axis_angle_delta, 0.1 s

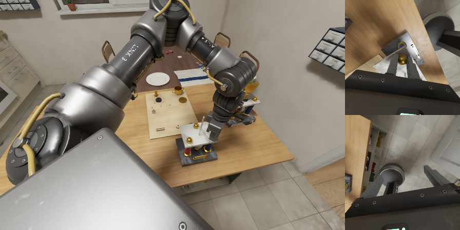R 527 -352 265, 0 0 -100, 0 -100 0, 110. L 463 125 161, 0 0 -100, -99 -12 0, 23. Base. Head 41 48. Camera 110 51 637, 51 44 -74, 65 -76 0

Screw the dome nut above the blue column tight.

right position: 0.0 0.0 0.0
left position: 0.0 0.1 -0.1; rotation: 0.00 0.00 -1.00 19.5; gripper: 3.8
base: 0.0 0.0 0.0
